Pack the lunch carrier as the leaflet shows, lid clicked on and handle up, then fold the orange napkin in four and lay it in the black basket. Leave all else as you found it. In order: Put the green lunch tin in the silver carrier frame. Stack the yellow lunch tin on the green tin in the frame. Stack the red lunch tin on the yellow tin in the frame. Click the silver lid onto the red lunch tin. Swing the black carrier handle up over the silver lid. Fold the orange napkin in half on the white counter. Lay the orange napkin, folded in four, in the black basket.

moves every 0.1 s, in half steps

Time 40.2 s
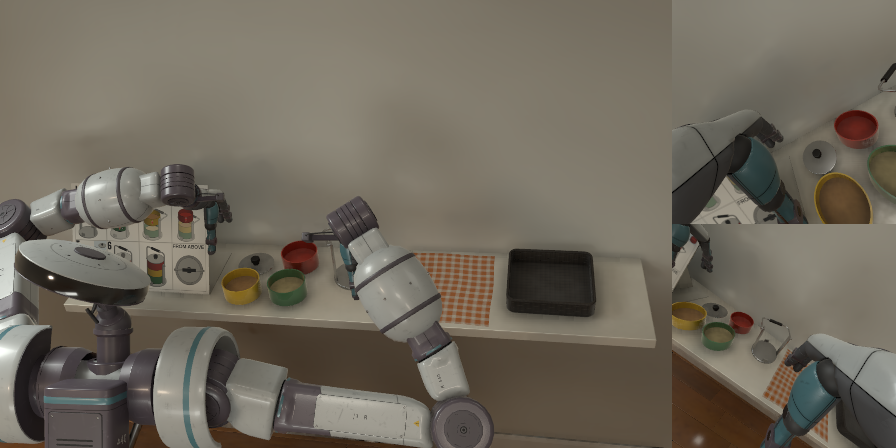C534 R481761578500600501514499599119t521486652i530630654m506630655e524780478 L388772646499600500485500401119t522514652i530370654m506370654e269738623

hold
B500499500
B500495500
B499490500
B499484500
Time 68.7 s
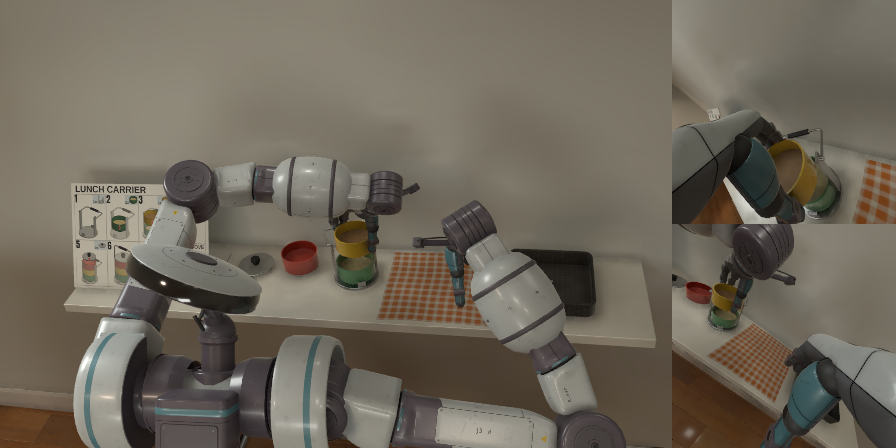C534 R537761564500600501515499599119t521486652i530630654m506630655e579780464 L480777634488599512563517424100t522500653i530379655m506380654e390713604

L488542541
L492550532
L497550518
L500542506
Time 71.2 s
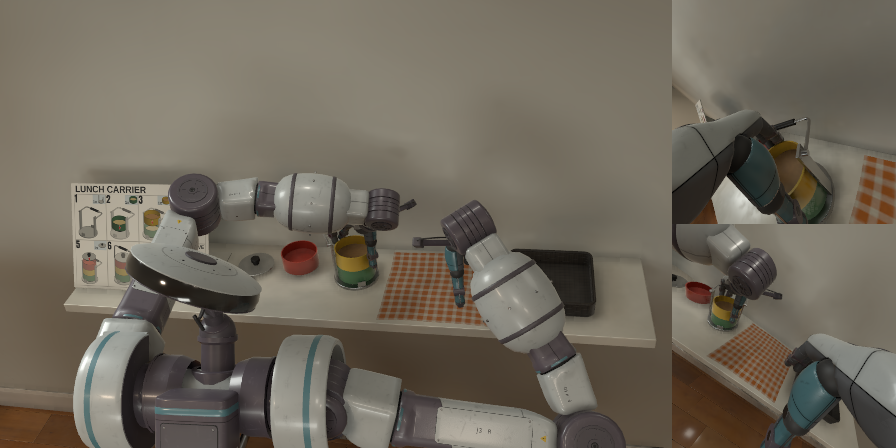C534 R537761565500600500515500599119t521486652i530630654m506630655e579780463 L478792641488599512563516424113t521509653i530376655m505375654e388724608

L505440484
L508430470e507460484
L506418468e507446478
L495410482t500502500i500493498m500498500e495436476
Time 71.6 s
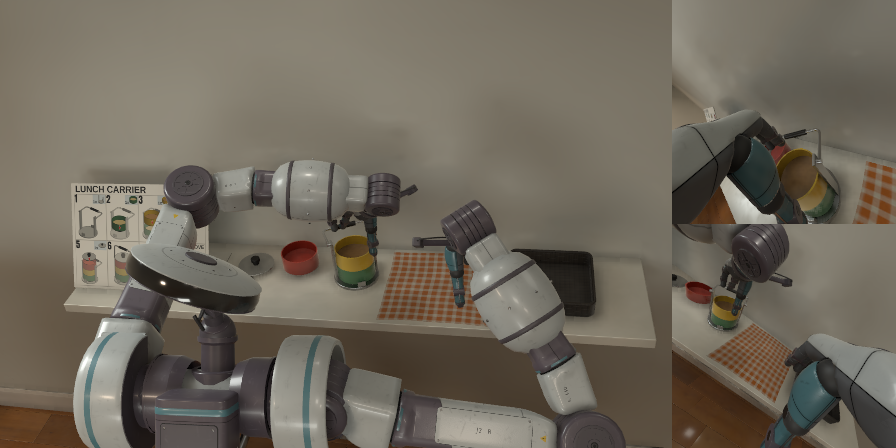C534 R537761565500600500515500599119t521486652i530630654m506630655e579780463 L479777637489599512563517424111t521509653i530380656m505375654e389716605

L467418508t500505499i500490497m500495500e467426476
L438440532500502500500e441428481
L415472547e418458497
L405500555500502500500e407490511
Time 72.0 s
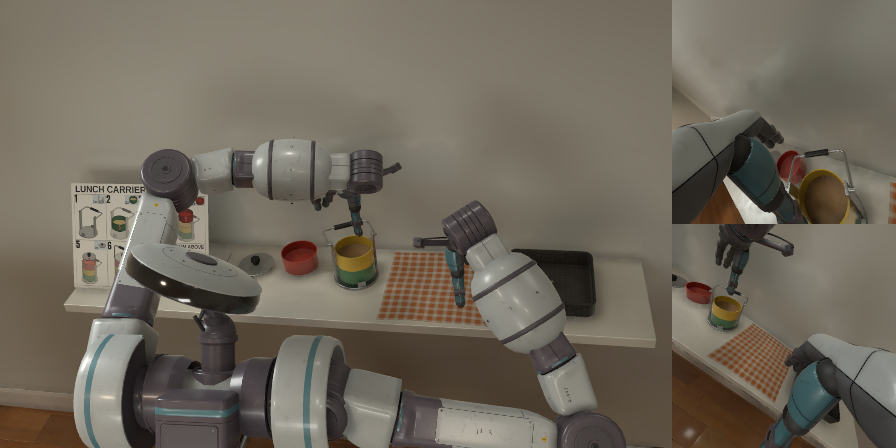C534 R537761564500600501515499599119t521486652i530630654m506630655e579781463 L468764641488599513563517424119t521513652i530373655m505370654e378703602

L402514558500502500500e405508517
L405516557502502500500e405510513
L407518555502502500500e409510509
L413528549500502500500e417516507
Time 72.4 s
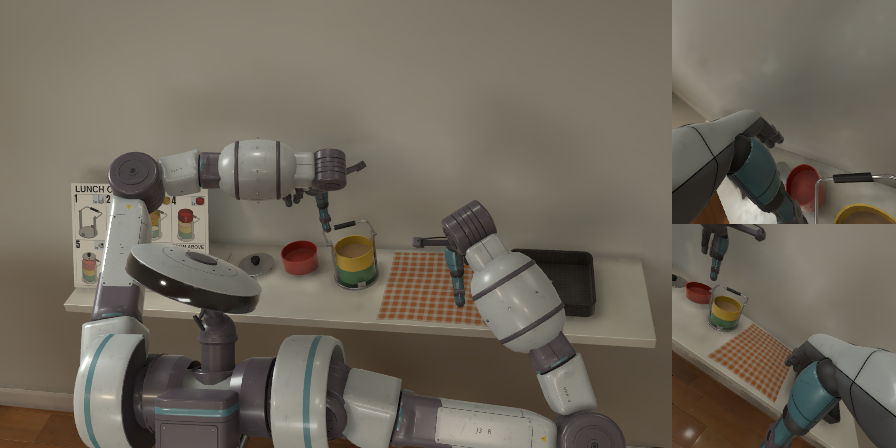C534 R537761565500600501515499599119t521486652i530630654m506630655e579781464 L447768654489598513561517423119t521514652i530373654m505370654e358705605

L434548538500502500500e437522508
L456572528502502500500e461530512
L483582511
L504580500
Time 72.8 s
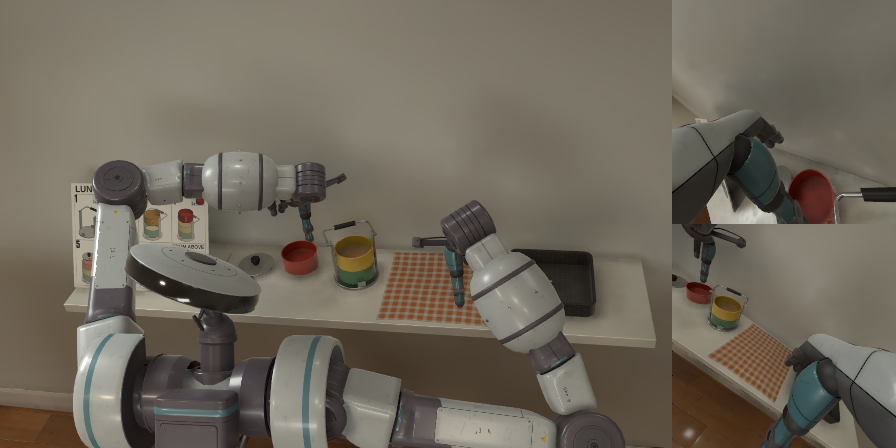C534 R537761565500600501515499599119t521486652i530630654m506630655e579781463 L437781660489598514560517422119t521514652i530373654m505370654e348711607

L512564495
L508544494e512520509
L504522496e506506502
hold
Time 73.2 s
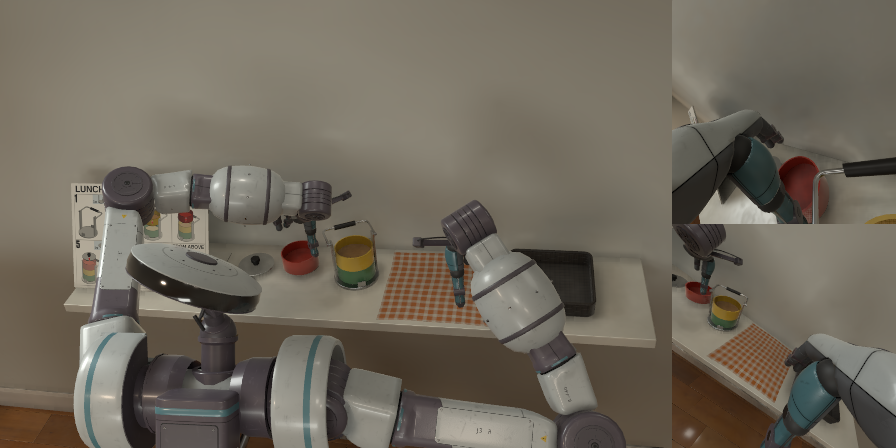C534 R537761565500600500515500599119t521486652i530630654m506630655e579780464 L439791659489598514560518422119t521514652i530373654m505370654e351716609

hold
hold
hold
L498518500
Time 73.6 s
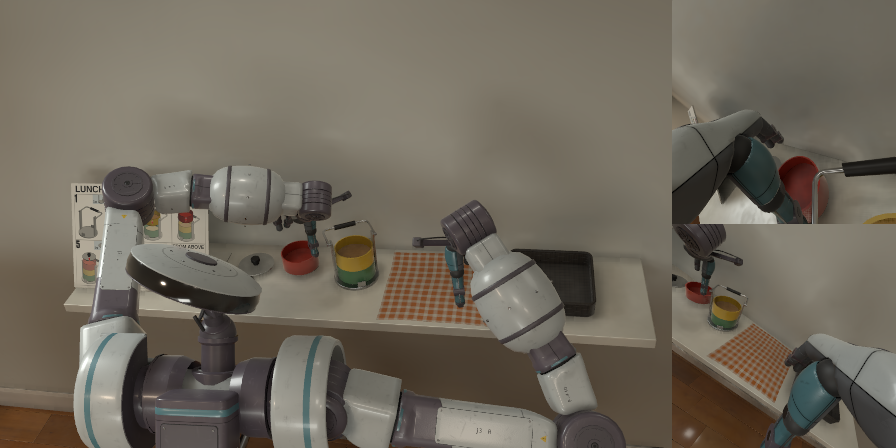C534 R537761565500600501515499599119t521486652i530630654m506630655e579780464 L439791659489598514560518422119t521514652i530373654m505370654e351716609

L496540500
L496556500
L498560502t500499500i500501500m500502500e505528510
L500550500t500495501i500504500m500506500e508518506
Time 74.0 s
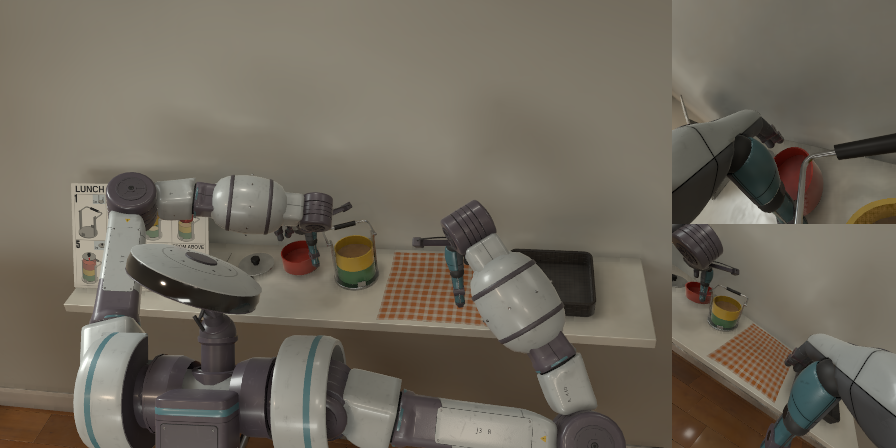C534 R537761565500600500515499599119t521486652i530630654m506630655e579780463 L438801659489598514560518422119t521513652i529374655m505370654e351721611

L500536500t500492501i500507500m500509500
L500520498t500490501i500504499m500511500
Li500494498m500511500
Lt500495500m500505500
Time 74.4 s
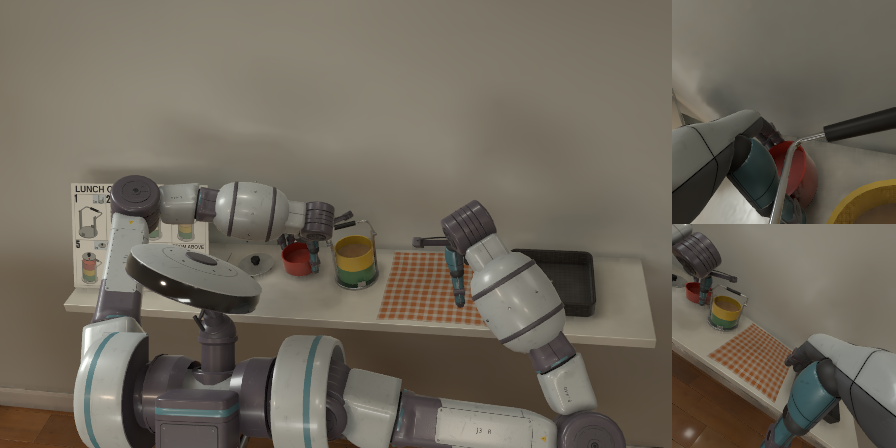C534 R537761565500600500515499599119t521486652i530630654m506630655e579780464 L438806659489598514560518422103t521504653i529379655m505382654e352724612

Li501500500m500501500
Lt500490501i500511501m500502500
Lt500484502i500515502m500505500
Lt500482502i500511501m501507500
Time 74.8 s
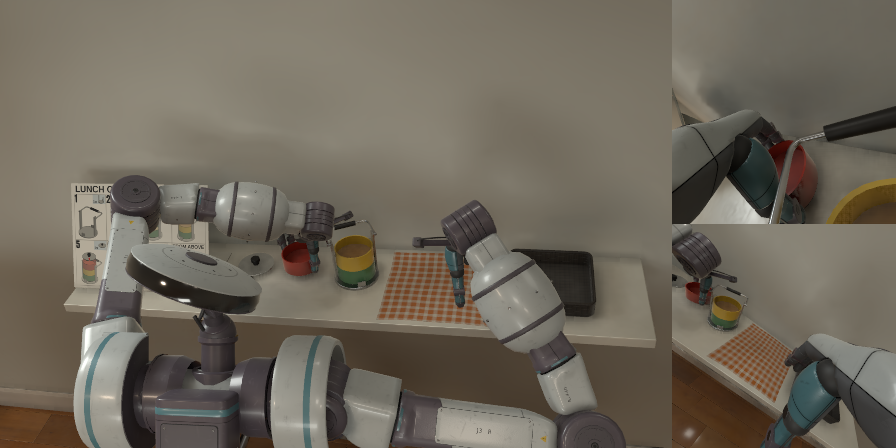C534 R537761565500600500515499599119t521486652i530630654m506630655e579780464 L438806659489598514560518422100t522502653i530381655m505382654e352724612

Lt500481501i500510501m501509500
Lt500482501
hold
L500496500
L500482500
L498460498
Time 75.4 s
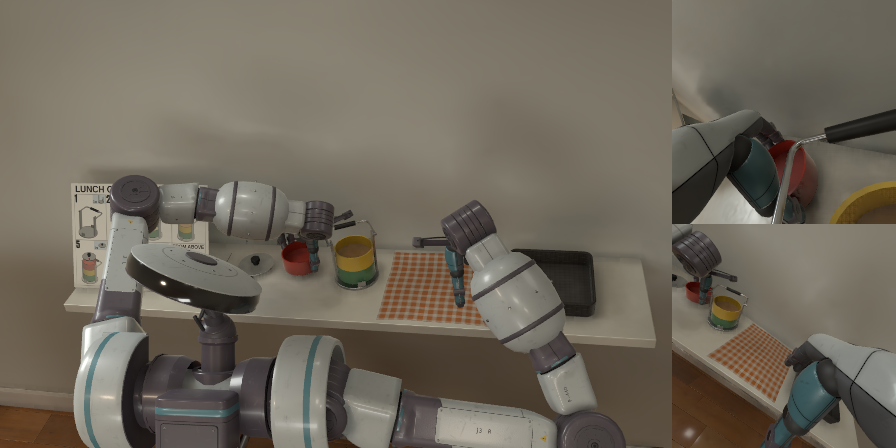C534 R537761565500600500515500599119t521486652i530630654m506630655e579781464 L438805659489598514560518422099t522502653i530382655m506382654e352723612

L499434490e491464487
L499414478e489448481
L500412458e489446479
L504420438
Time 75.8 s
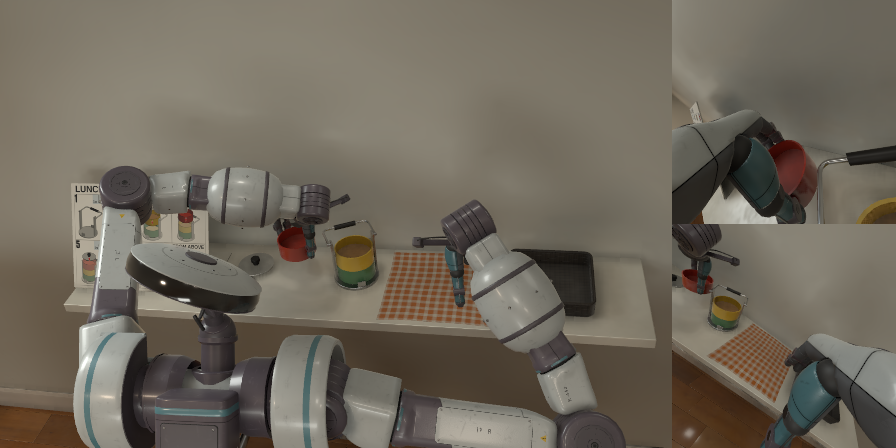C534 R537761565500600500515500599119t521486652i530630654m506630655e579780463 L438789654490598514560518422099t522502653i530382655m506382654e349714609

L506430424498502500500
L509436418e499460482
L517448415498502502500e511460483
L527458409500504502500e525466485
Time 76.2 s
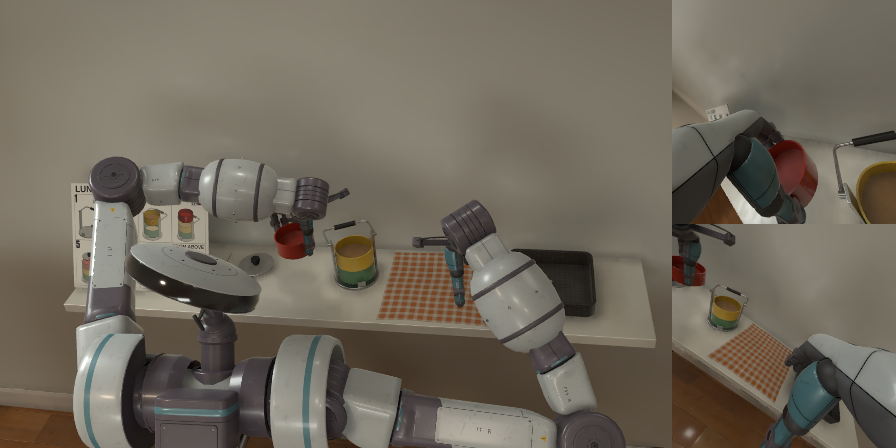C534 R537761565500600500515500599119t521486652i530630654m506630655e579780463 L440776637490598514559517421099t522502653i530382655m506382654e349705605

L537474408e539468486
L547484411498502500500e556448473
L561494421498504500500e572452472
L574496438e581474483
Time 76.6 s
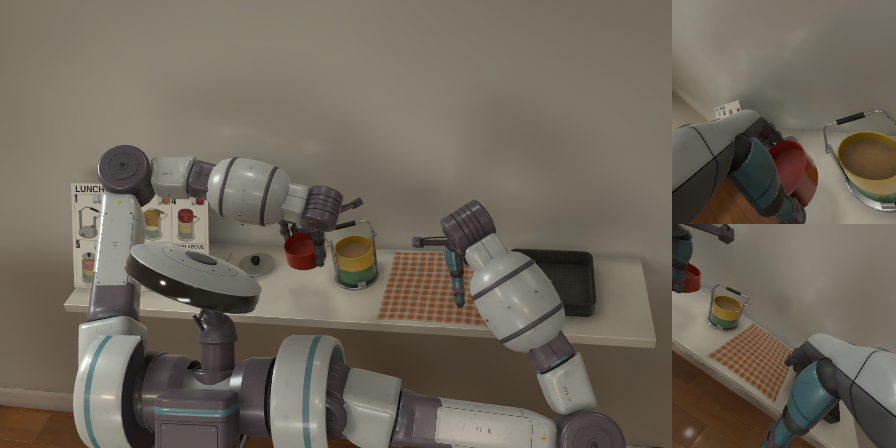C534 R537761565500600500515500599119t521486652i530630654m506630655e579780464 L449772619491598515557518420099t522502653i530382655m506382654e360696600

L582502471498502502500e585498493
L584504503498502500500e580510497
L581508525498502500500e570516498
L570506532e562514498
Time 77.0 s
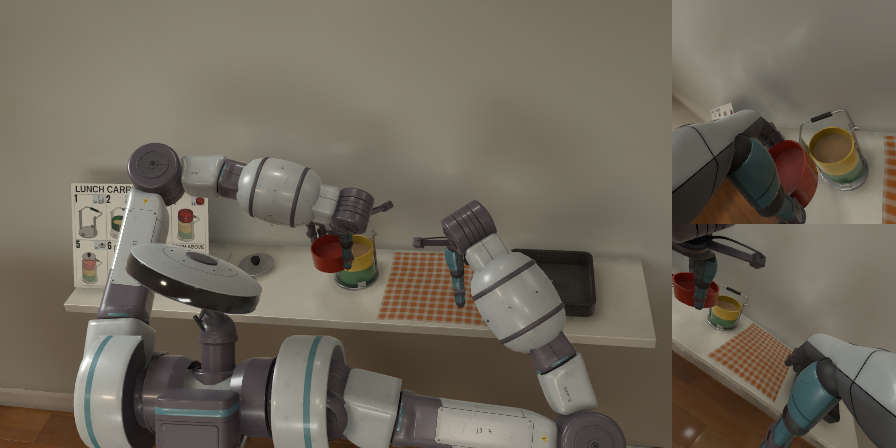C534 R537761565500600500515500599119t521486652i530630654m506630655e579780464 L466773617490598514556517419099t522502653i530382655m506383654e377697599

L553504527
L535500518
L516500509
hold
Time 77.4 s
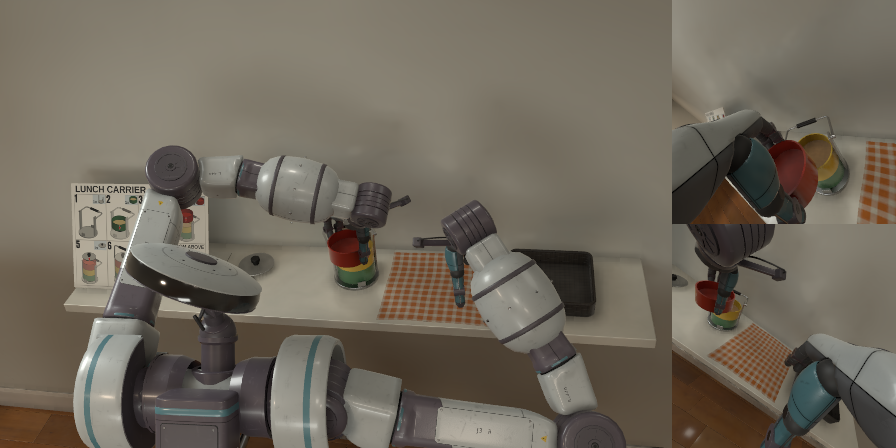C534 R537761565500600500515500599119t521486652i530630654m506630655e579780463 L475774621490598514556517419099t522502653i530382655m506383654e384700599

hold
hold
hold
L516500509
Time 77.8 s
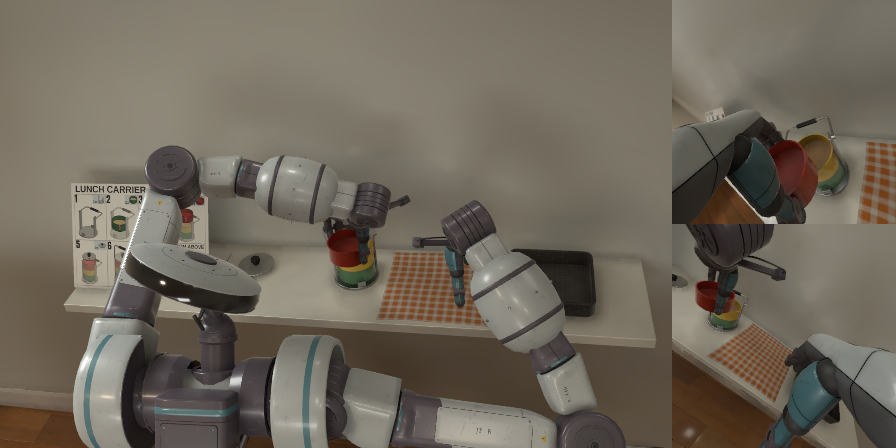C534 R537761565500600500515499599119t521486652i530630654m506630655e579780463 L475774621490598514556517419099t522502653i530382655m506383654e384699599

L529502520e524522505
L528504534e520528509
L515508547e510522509
L501506552
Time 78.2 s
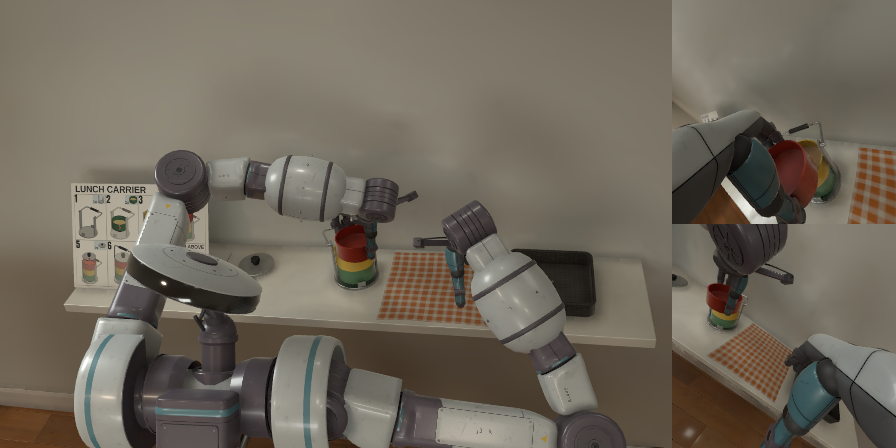C534 R537761565500600500515500599119t521486652i530630654m506630655e579781464 L480775628490599514556517419099t522502653i530382655m506383654e388704600

L489504549
L487506545
L490510539
L492514530
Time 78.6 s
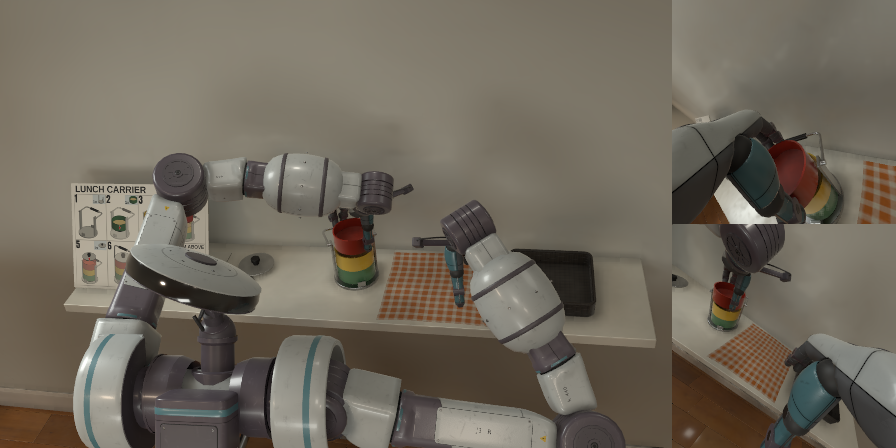C534 R537761565500600501515499599119t521486652i530630654m506630655e579781464 L478777638490599514556517419099t522502653i530382655m506383654e386707602

L495516522
L497518512e496502502
L498518502
L500516498
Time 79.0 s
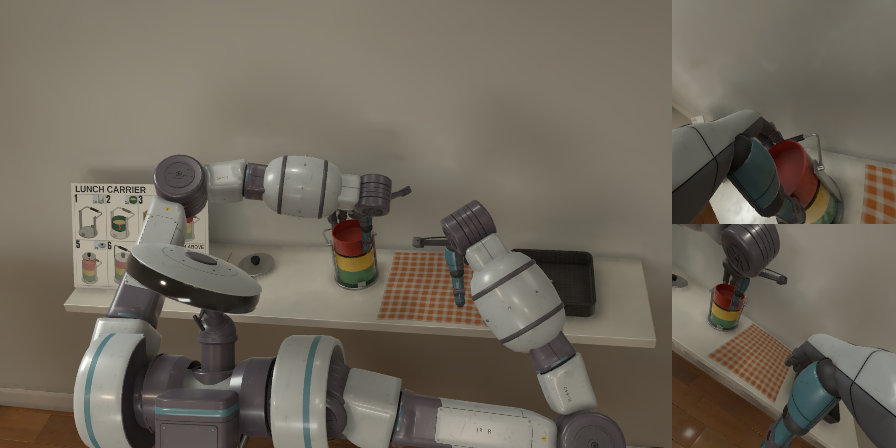C534 R537761565500600500515499599119t521486652i530630654m506630655e579780463 L477781641490599514556517419099t522502653i530382655m506383654e385708603

L500514498
L500508500
hold
hold
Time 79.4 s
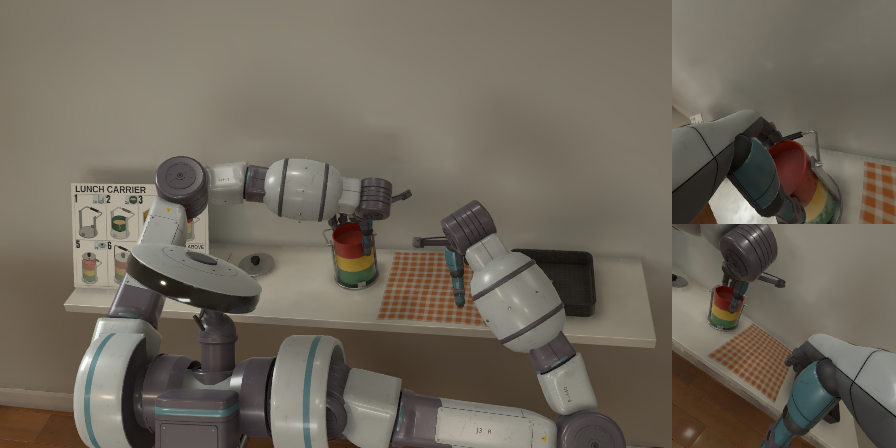C534 R537761565500600500515500599119t521486652i530630654m506630655e579780463 L477783641490599514556517419099t522502653i530382655m506383654e385709604

L500500500t500487501i499507501m500506500
Lt500496500i500502500m500502500
Lt500501500i500499500m500499500
hold
L500500498i500499500m500499500
Lt500500501i500499500m500499500
Lt500502500i500497500m500497500
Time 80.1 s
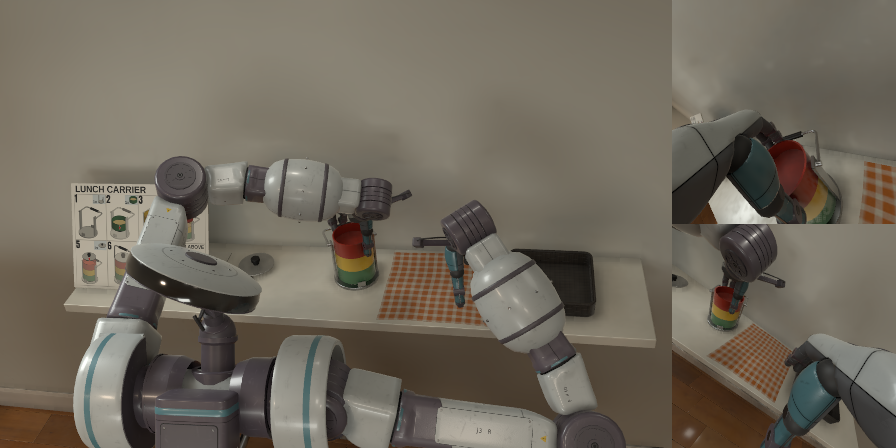C534 R537761565500600500515499599119t521486652i530630654m506630655e579780463 L477783641490599514556517419104t522504653i530380655m506380654e385709604

Lt500505500i500498501m500493500
Li500495500m500495500
Li499497500
L500496500i499499499
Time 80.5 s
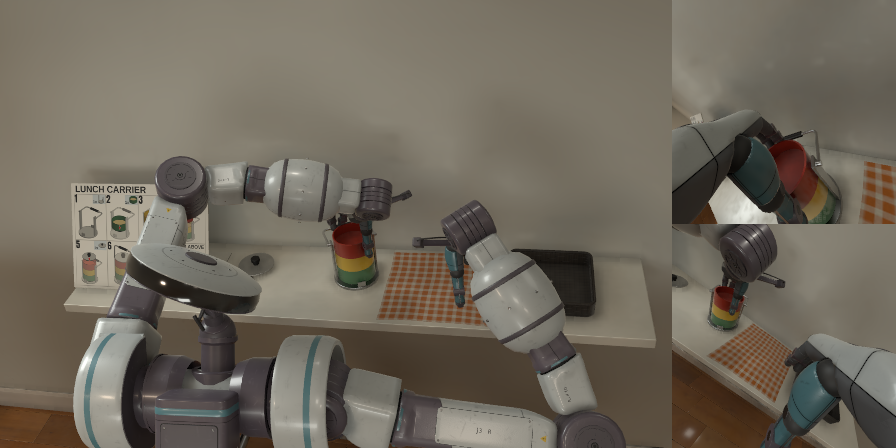C534 R537761565500600500515499599119t521486652i530630654m506630655e579780463 L477783641490598514556517419114t522509653i530374655m506375654e385709604

L500480500
L500458498
L500436496
L494420498t500498500i500502500m500502500e487458481
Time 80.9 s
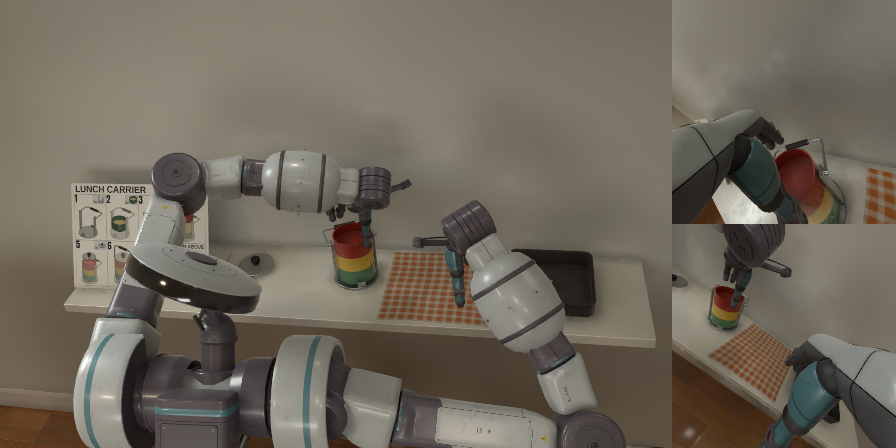C534 R537761565500600500515500599119t521486652i530630654m506630655e579780463 L477773640490599514556517419113t522509653i530376654m506375654e385706602

L476412505498502498500t500494500i500506500m500506500e465454484
L451414513496504498500t500491500i500509500m500509500e441456489
L423436524496504498500t499490500i500510500m500511500e416472499
L406460531494504496500t499490500i500510500m500511500e398484504
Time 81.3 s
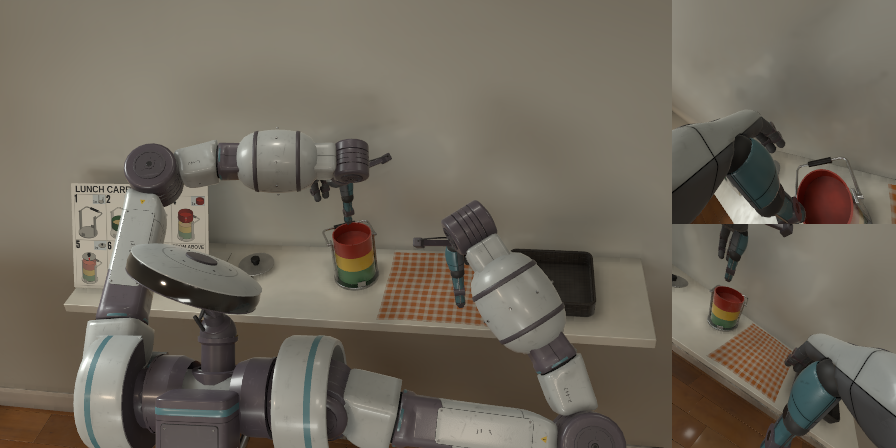C534 R537761564500600501515499599119t521486652i530630654m506630655e579781463 L465757643492599512554515417092t521499653i529387654m506386654e373697600

L398488534492504496500t500489500i500511500m500511500e387502509
L396506536492506496500t500489500i500511500m500511500e387512509
L398528534494506498500t500489500i500511500m500511500e391520508
L404544530494504498500t500490500i500511500m500511500e403530508
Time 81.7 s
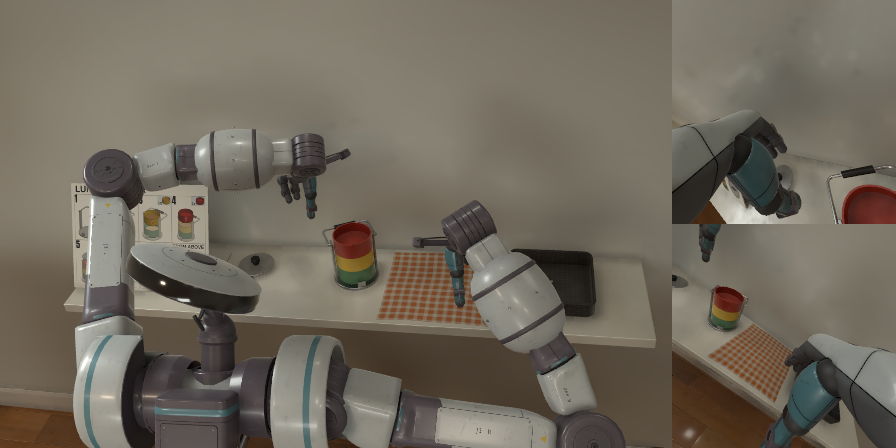C534 R537761565500600501515499599119t521486652i530630654m506630655e579781463 L443760651495600508551509414066t521486653i529400654m506399654e349699602

L414562527494504498500t500490500i500510500m500511500e411538509
L422574528494504498500t500491500i500505500m500505500e419542507
L426580526494504498500t500498500i500504500m500504500e424546506
L426580524494502496500t500498500e426550504
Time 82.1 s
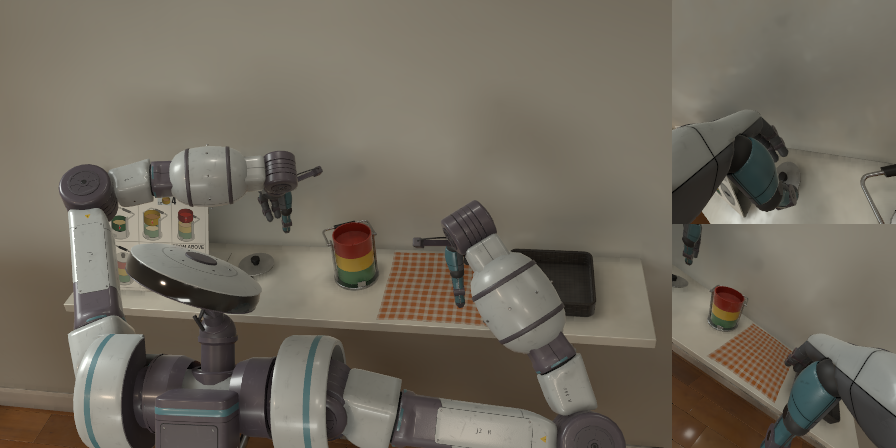C534 R537761565500600501515499599119t521486652i530630654m506630655e579781463 L427775656498600503548504412049t521478653i529408654m506407654e331708603

L425576524496502496500m500501500e426544498
L425576524496502498500t500493499i500504500m500502500e432544496
L431570522496502498500t500498500i501500500m500501500e438542494
L437564520e444538493
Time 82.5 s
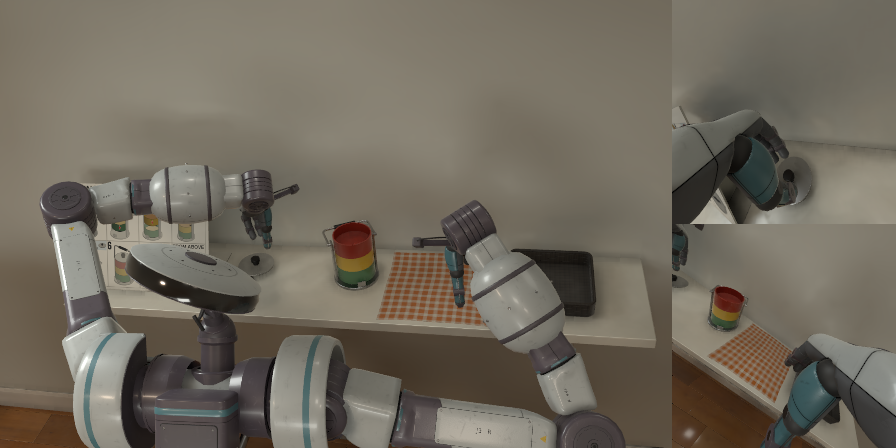C534 R537761565500600501515499599119t521486652i530630654m506630655e579781463 L412791661500600500547500412044t521474653i530410654m506409654e316718603

L451544517500502500500i500498500e456526491
L467530510m500499500
L486512505
hold
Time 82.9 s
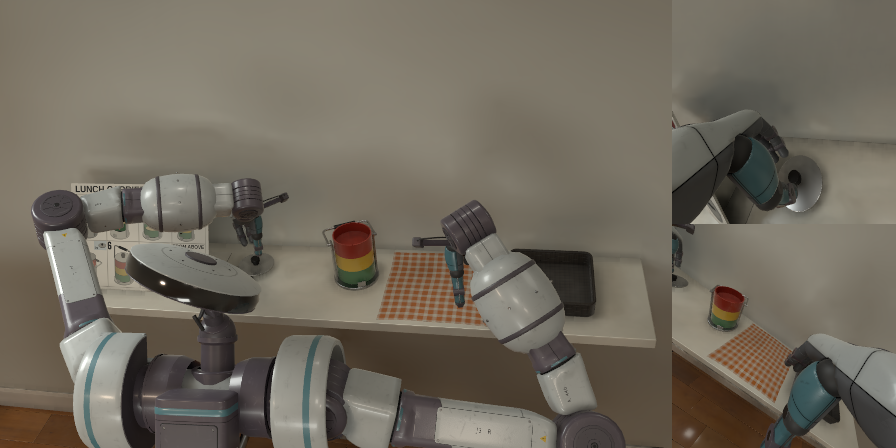C534 R537761565500600501515499599119t521486652i530630654m506630655e579781463 L406796663500600500546500411046t521475653i530409654m506409654e310722601

hold
hold
hold
L500516500t500498500i500501500m500501500
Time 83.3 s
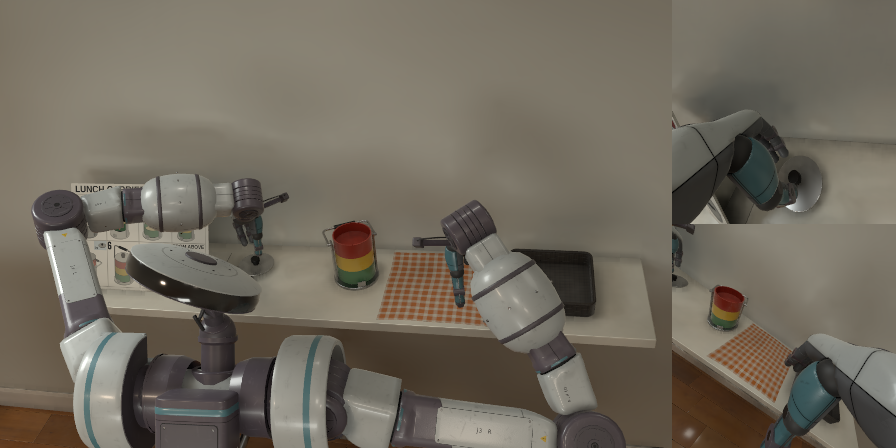C534 R537761565500600500515499599119t521486652i530630654m506630655e579780463 L406796663500600500546500411046t521475653i530409654m506408654e310722601

L500534500t500494500i500505500m500505500
L500546500t500491500i500508500m500508500
L500544500t500489500i500510500m500510500e502516506
L500536500t500489500i500511500m500511500e504508504
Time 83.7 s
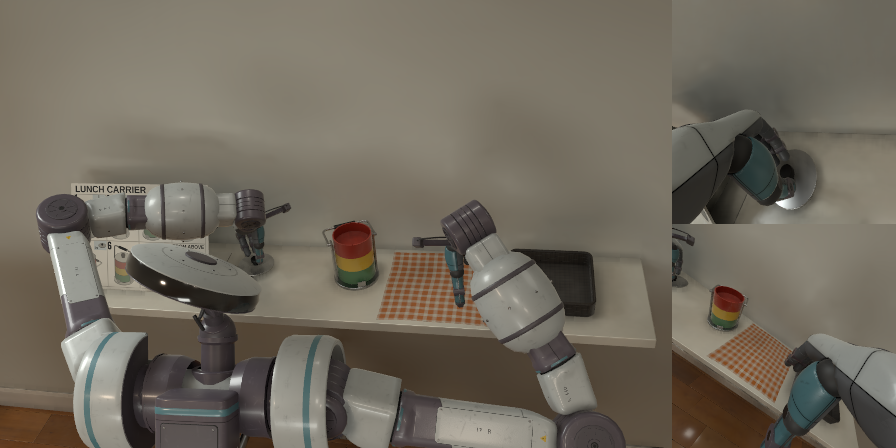C534 R537761565500600500515500599119t521486652i530630654m506630655e579780463 L406805663500600500546500411027t521465653i530418655m506417654e310726603

L500528498t500490500i500510500m500511500
L502516498t500497499i500503500m500501500
L500506500t501493497i500504498m500500499
Lt501487495i500508497m500502498
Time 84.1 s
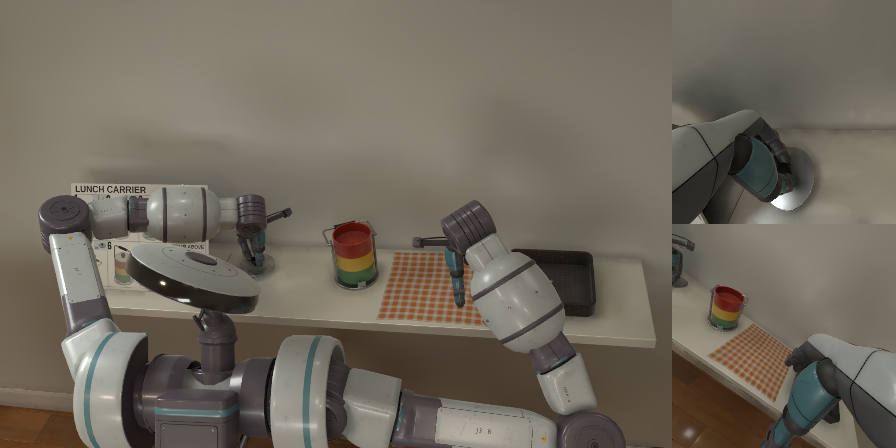C534 R537761565500600501515499599119t521486652i530630654m506630655e579780463 L406808663500600500546500411017t522460653i530423654m506422654e311727603

Lt501489496i500507497
Lt501491498i500506498m500504499
Lt501492498
hold
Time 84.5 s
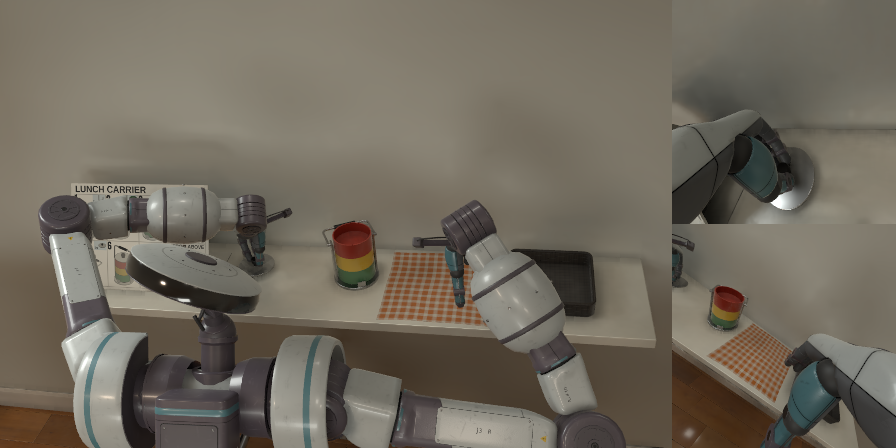C534 R537761565500600500515499599119t521486652i530630654m506630655e579780463 L406808663500600500546500411015t522459652i530424654m506422654e311727603

Lt501491498
hold
hold
L502482500
L504458498
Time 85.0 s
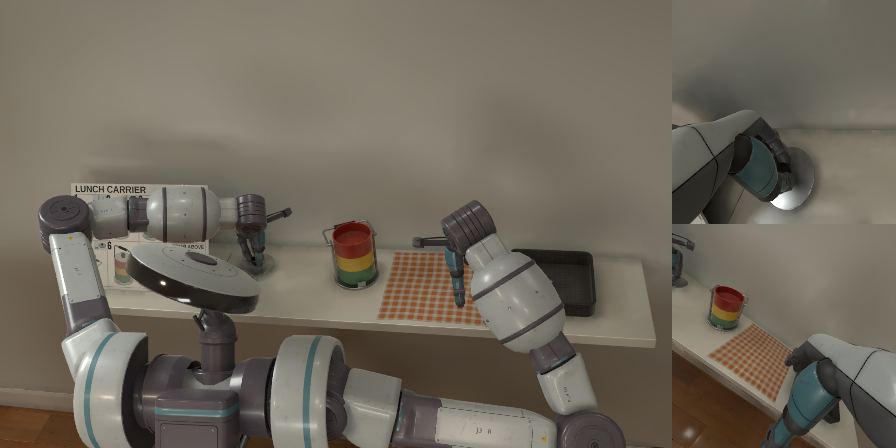C534 R537761565500600500515500599119t521486652i530630654m506630655e579780463 L406807663500600500546500411015t522459653i530424654m506422654e311727603

L514432495t501490497i499507498m501505498e504468492
L529418488500502500500t500491498m501504499e514458493
L547412483500504500500t501489497m500505498e528452496
L559414479500506500500t501487496i500508498m500505498e542456500
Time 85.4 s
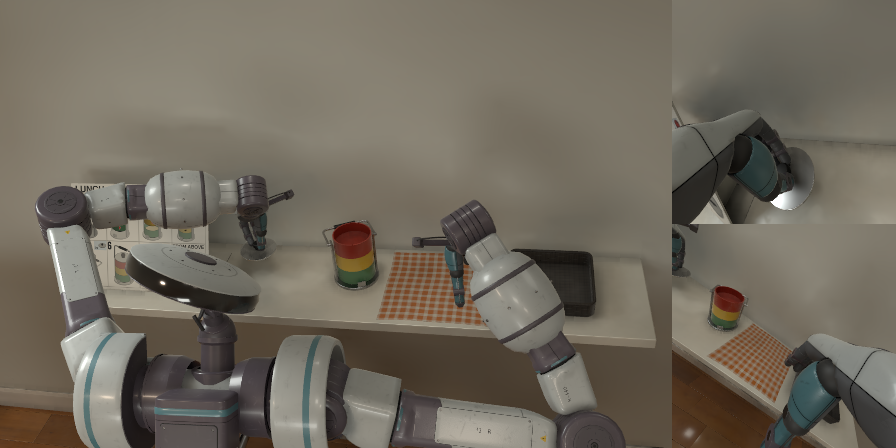C534 R537761565500600500515500599119t521486652i530630654m506630655e579780463 L411791660500600500545500411015t522459653i530424654m506423654e314719602

L563418478500506500500t501485496i500509498m500506498e548456501
L564420476498506500500e550460501
L564418476498506500500t501485495i499510497e552458499
L568420476500506500500m501507498e554458497
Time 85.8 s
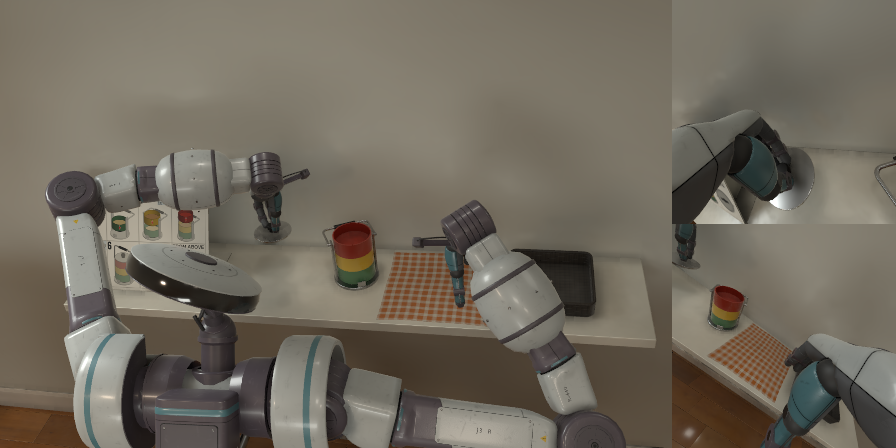C534 R537761565500600500515500599119t521486652i530630654m506630655e579780463 L425774656500600500541500409014t522458653i530425654m505423654e324710602

L574430472500506500500e560460497
L582444471500506500500e566470502
L592464467500508500500e574476504
L596484466500508500500e580484507
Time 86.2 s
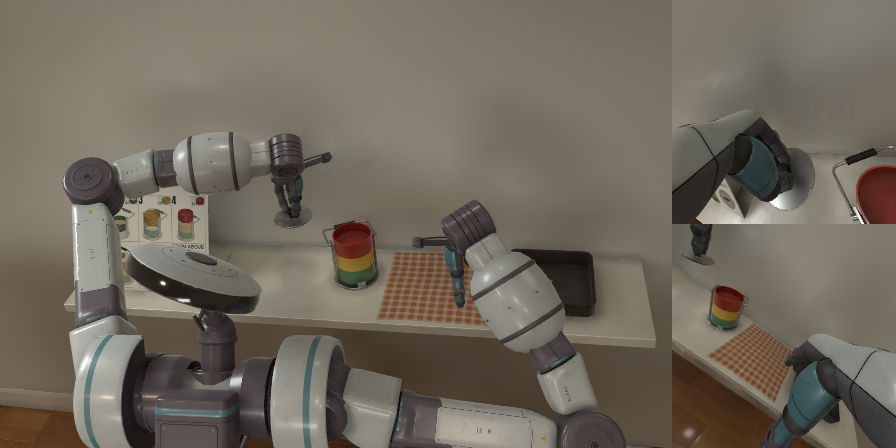C534 R537761565500600500515500599119t521486652i530630654m506630655e579780464 L442761649500600500537500407014t522458653i529425654m506423655e338703602

L598500466500508500500e582492507
L596512466500508500500e582498507
L588524469500506500500e576504506
L578526472500504498500e568508506
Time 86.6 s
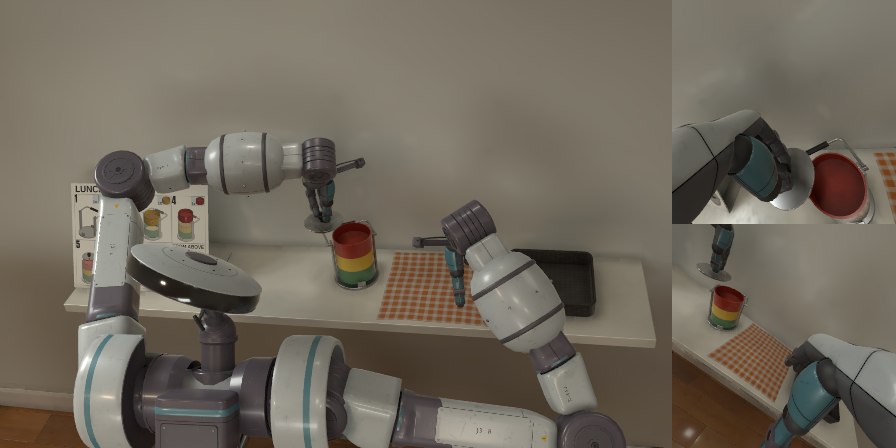C534 R537761565500600500515500599119t521486652i530630654m506630655e579780463 L460763643499600500532500405014t522458653i529425654m506423655e356702603

L557518479
L537506484500502500500t500488496i500508497m500506497
L516498493t500491498i500507498m500505498
L506498498
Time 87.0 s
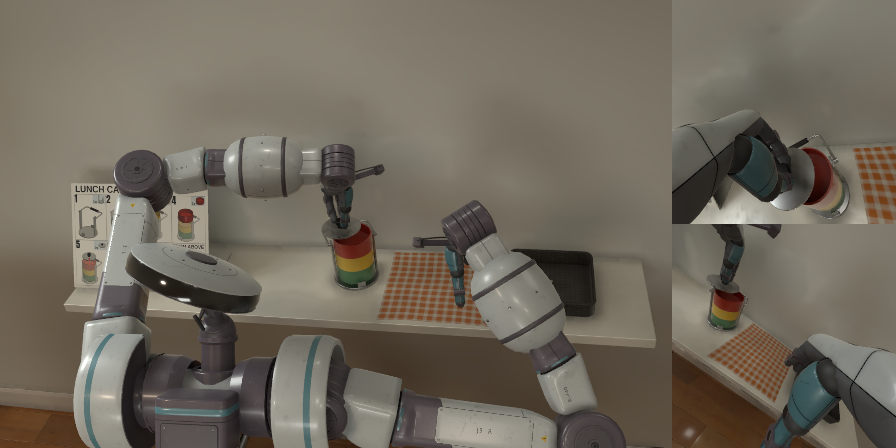C534 R537761565500600500515500599119t521486652i530630654m506630655e579780463 L471766638499600500530500405014t522459653i530425654m505423654e364703604

L500500500500500498500i500506498
Lt500489497
hold
Lt500488496i499507498
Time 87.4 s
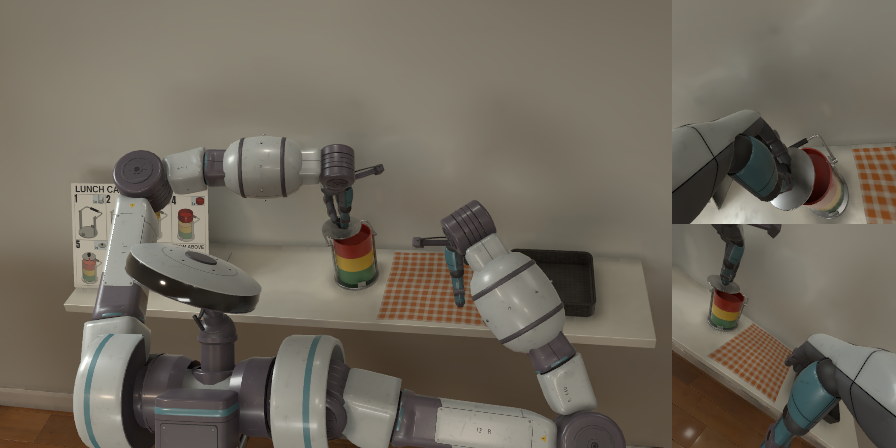C534 R537761565500600500515500599119t521486652i530630654m506630655e579780463 L472766639500600500530500405015t521459653i530425654m505423654e364703604

Lt501486496i499508498m501506498
Lt501484495i499509497m501506497
Lt501485495
hold
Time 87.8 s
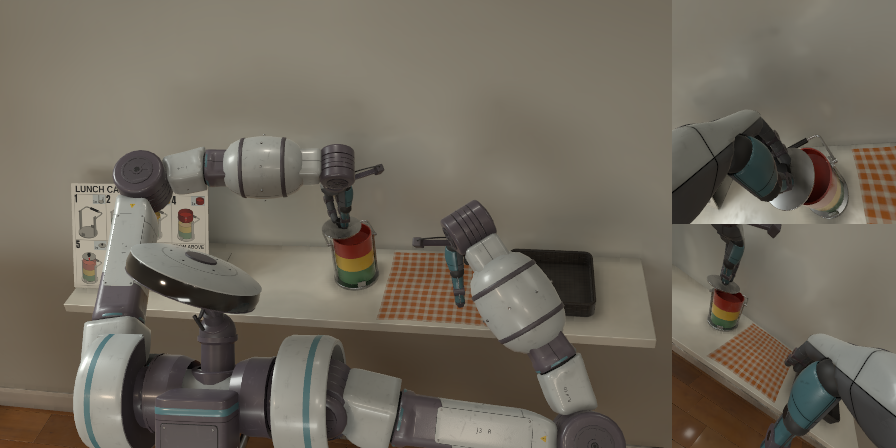C534 R537761565500600500515499599119t521486652i530630654m506630655e579780463 L472766638500600500530500405014t521459653i529425654m506423654e364703604

L502500500i500509497
L512506505
L521514509
L525522511
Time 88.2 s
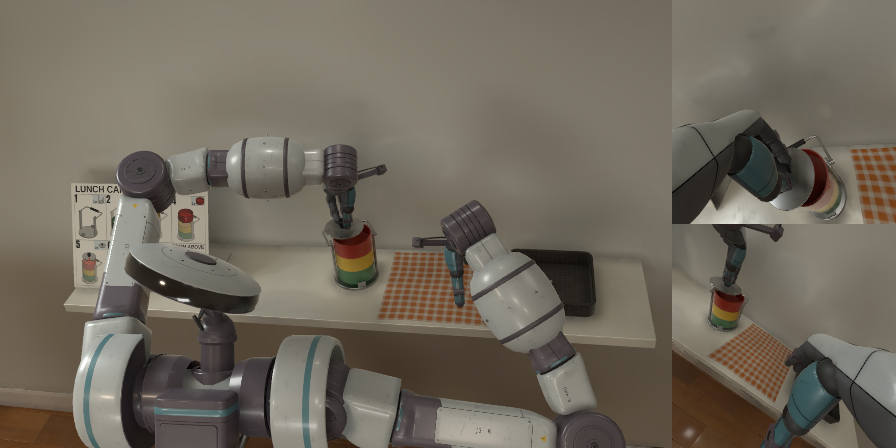C534 R537761564500600501515499599119t521486652i530630654m506630655e579780463 L474767639500600500530500405014t521459653i530425654m506423654e367704604

L523524511
L516522505
L506520502t500488497i500507498m500506498e508504500
L500520500t500490497i500505498m500505498
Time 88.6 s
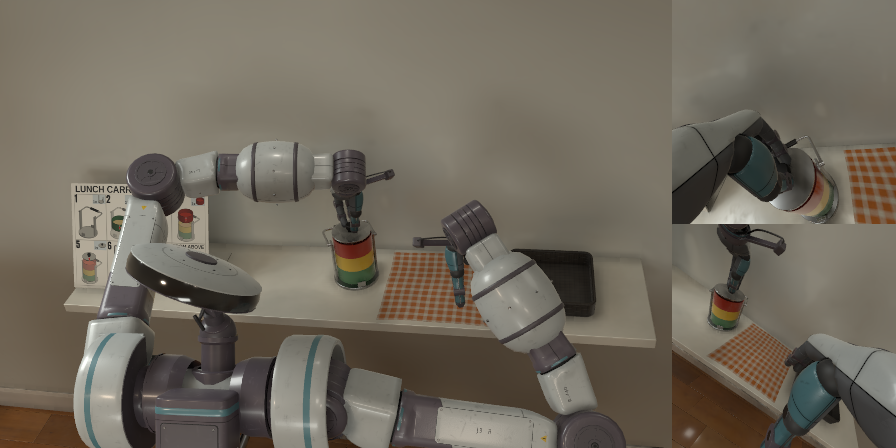C534 R537761565500600500515500599119t521486652i530630654m506630655e579780463 L477771641500600500530500405014t521459653i530425654m506423654e370707605

L500518500
L500518500t500489497i499506498
L500526500t501487496i499507498m501506498
L500530500t501486496i499508498
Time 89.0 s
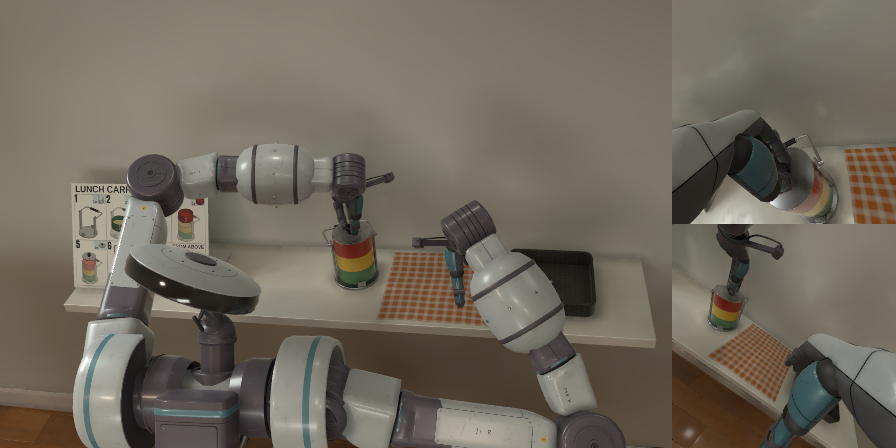C534 R537760564500600501515499599119t521486652i530630654m506630655e579780463 L477773641500600501530500405014t521459653i530425654m506423653e370708605

L500534500t502484495i499509497m500505499
L500534500m500505499
L500530500
hold
hold
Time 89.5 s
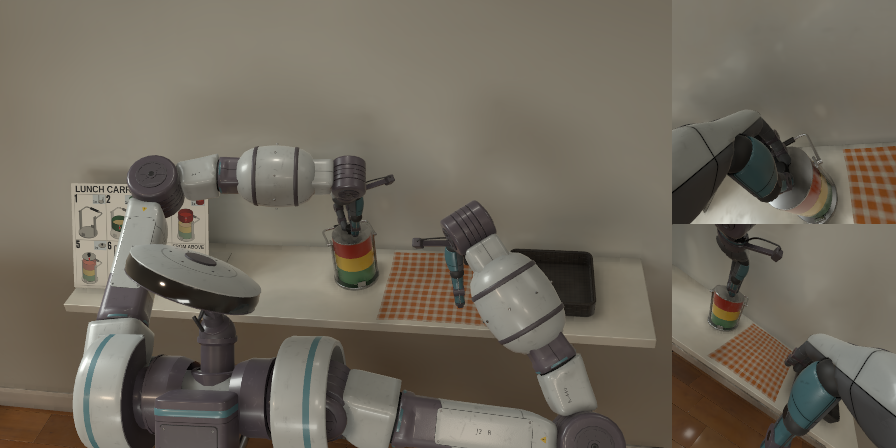C534 R537761564500600501515499599119t521486652i530630654m506630655e579781463 L477774641501600501530501405014t521459652i530426653m505422654e370708606

L500514500
L500502500
L500494500
L498486500e500486494
